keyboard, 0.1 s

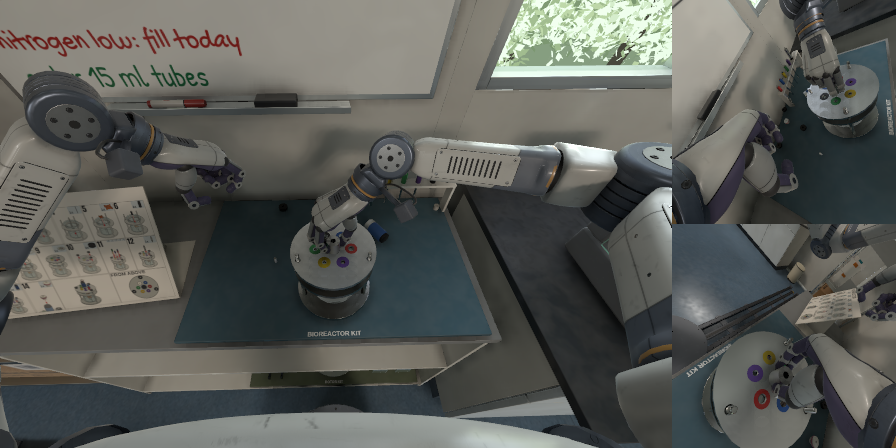R -5 443 317, -1 100 2, -96 -1 -27, 20, tips 15 29 124, 24 63 125, 6 65 125, -10 43 56, -22 42 51. L -217 338 346, 0 100 0, -76 0 -65, 17, tips 17 -24 106, 17 -69 107, 6 -44 74, -10 -40 66, -21 -39 60. Base. Head 0 50. Camera 1433, 0 77 64, 100 0 0

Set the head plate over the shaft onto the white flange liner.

R> x1 thumb -1 -10 3 index 1 6 2 middle 0 6 2
